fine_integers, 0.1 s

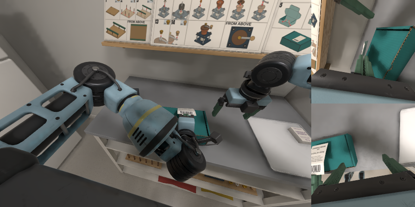R 521 -199 180, 15 1 -99, 11 -99 1, 110. L 478 -31 161, 94 -2 -33, -33 -14 -93, 3. Base. Head 14 44. Camera 171 20 514, 70 17 -69, 24 -97 0
52072,-19933,18005,31280,1766,2292,10955,47848,-3095,16148,-15677,13811,-11374,320,0,0,0,2419,7612

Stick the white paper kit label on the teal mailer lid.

52048,-19933,18044,31287,1768,2303,11000,47917,-4782,15889,-15679,12874,-11252,660,3,-14,-5,2393,7612
